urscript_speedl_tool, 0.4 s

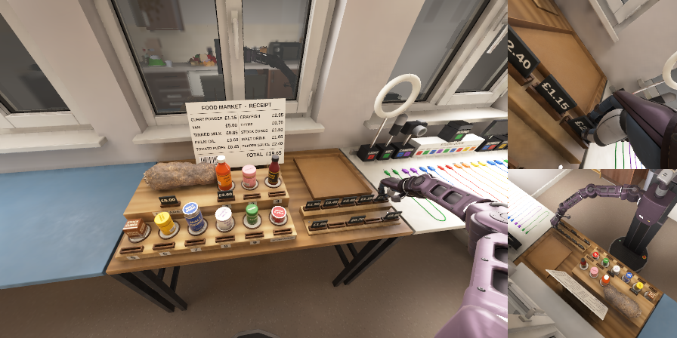R 529 533 456, 20 98 9, -12 -7 99, 2, tips 13 30 105, 20 44 106, 5 45 106, -8 34 55, -18 33 50. Base. Head -8 40. Camera 610, 0 65 76, 100 0 0

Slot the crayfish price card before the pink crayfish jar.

speedl(in_tool([-0.012, 0.014, -0.107, 0.00, 0.00, 0.00]), a=5)
rq_move(254)
set_thumb([0.004, 0.020, -0.010])
set_index([-0.003, -0.013, -0.004])
set_middle([-0.002, -0.012, -0.005])
set_ring([0.000, 0.000, -0.007])
set_little([0.001, 0.000, -0.007])
set_base([0.000, 0.000, 0.000])
set_head([0.00, 0.00])
